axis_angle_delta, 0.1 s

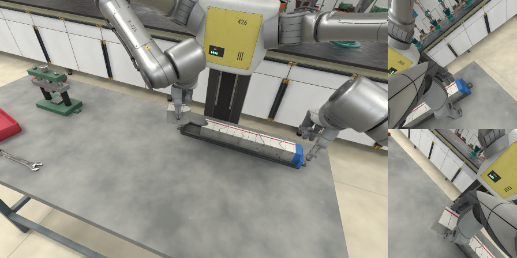R 497 -59 126, 7 -1 -100, -95 -31 -6, 43, tips 14 20 134, 26 79 136, 7 80 135, -11 47 60. L 503 346 135, 0 0 -100, 100 3 0, 69, tips 12 -8 134, 25 -94 135, 7 -94 135, -11 -44 71. Base. Camera 1003 157 520, -72 -22 -65, -35 93 7

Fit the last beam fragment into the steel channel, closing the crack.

right position: -4.4 2.4 -0.3; rotation: 0.11 0.02 -0.99 13.1; gripper: 2.9; thumb: 0.5 4.5 -1.7; index: -0.3 -2.4 -0.6; middle: -0.1 -2.3 -0.8; ring: 0.0 0.0 0.0
left position: 0.0 0.0 0.0; rotation: 0.95 -0.30 -0.07 0.1; gripper: 6.9; thumb: 0.0 0.0 0.0; index: 0.0 0.0 0.0; middle: 0.0 0.0 0.0; ring: 0.0 0.0 0.0
base: 0.0 0.0 0.0
